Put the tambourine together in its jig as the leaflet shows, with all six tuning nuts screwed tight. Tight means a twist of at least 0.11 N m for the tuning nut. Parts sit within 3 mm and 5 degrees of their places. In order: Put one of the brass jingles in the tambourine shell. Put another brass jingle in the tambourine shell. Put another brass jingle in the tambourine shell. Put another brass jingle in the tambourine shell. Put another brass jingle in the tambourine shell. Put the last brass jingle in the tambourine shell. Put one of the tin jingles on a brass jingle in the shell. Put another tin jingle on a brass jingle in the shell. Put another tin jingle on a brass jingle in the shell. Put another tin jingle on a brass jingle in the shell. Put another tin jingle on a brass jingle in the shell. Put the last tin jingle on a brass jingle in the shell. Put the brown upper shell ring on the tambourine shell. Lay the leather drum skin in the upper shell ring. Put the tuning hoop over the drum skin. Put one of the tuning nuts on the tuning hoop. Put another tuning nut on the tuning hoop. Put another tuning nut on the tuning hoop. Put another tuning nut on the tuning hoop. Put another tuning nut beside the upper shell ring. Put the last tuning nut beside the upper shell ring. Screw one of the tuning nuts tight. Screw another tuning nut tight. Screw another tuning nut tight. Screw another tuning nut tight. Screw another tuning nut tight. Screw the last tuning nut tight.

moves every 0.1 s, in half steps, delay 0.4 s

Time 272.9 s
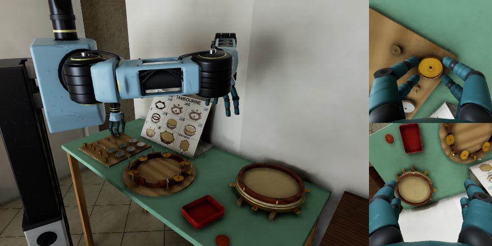C522 R534573462500600500454500589112t519434631i519566631m481566631r481434631e515528388 L399656588500600499521501598040t519528631i519472631m481472631r481528631e367541553

Lt500495500i500504500m500504500r500496500
hold
Lt500495500i500504500m500504500r500496500
Lt500495500i500504500m500504500r500496500
Lt499500500i500504500m500504500r500496500
Li500504501m500504501r500496501
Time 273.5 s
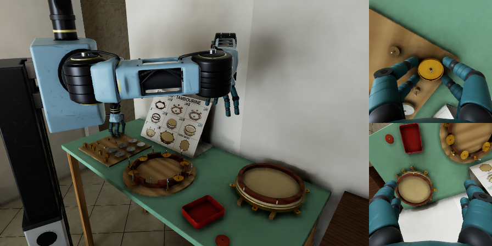C522 R534573462500600500454500589112t519434631i519566631m481566631r481434631e515528388 L399657587500600500521500598039t519528631i519472631m481472631r481528631e367541553

Li500501500m500499500r500496500
Lt500495499i500503499m500503499r500497499
L499500498t500490498i500509497m500509497r500491497
Lt500487496i500515495m500516495r500485495
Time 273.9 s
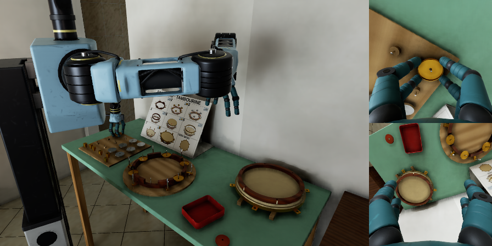C522 R534573462500600500454500589112t519434631i519566631m481566631r481434631e515528388 L399657588500600500521500598030t519523631i519477631m481476631r481523631e367541553

Li500516495m500516495r500485495
hold
Lt500491497i500515495
hold
